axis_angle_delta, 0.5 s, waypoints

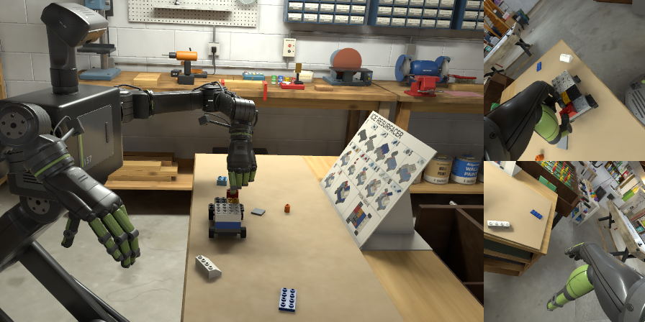R 356 -421 187, 0 0 -100, 100 0 0, 96, tips 15 -12 123, 21 106 124, 4 106 125, -13 107 122, -28 104 102. L 449 80 92, -4 5 -100, -29 95 6, 5, tips 16 -32 107, 18 -59 108, 7 -45 63, -11 -43 56, -22 -42 51. Base. Camera 710 -975 563, -21 92 -33, 97 24 5

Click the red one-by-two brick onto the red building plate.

right position: -0.1 0.0 0.0; rotation: -0.65 -0.76 -0.01 0.1
left position: -0.1 0.0 0.6; rotation: -0.78 -0.62 -0.01 3.2; gripper: 1.0; thumb: 0.1 0.3 0.0; index: -0.1 -0.5 0.0; middle: 0.0 0.2 1.0; ring: 0.1 0.2 0.6; little: 0.1 0.3 0.6
base: 0.0 0.0 0.0
